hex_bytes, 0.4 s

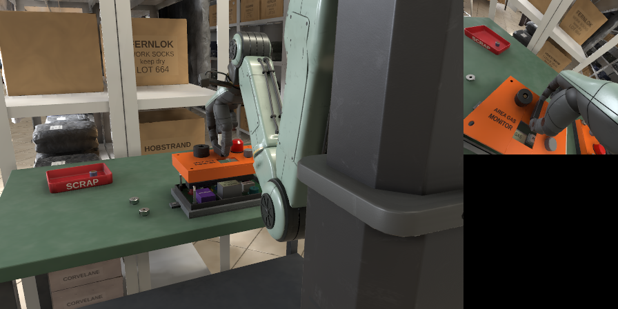R -30 237 889, 0 100 0, -40 0 92, 30, tips 20 22 148, 20 89 150, 8 54 76, -13 51 67. Base. Camera 367, 0 28 96, 100 0 0

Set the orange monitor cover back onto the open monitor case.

7EF7D181D800800800DE9800800800800800800800800800800800800800800800
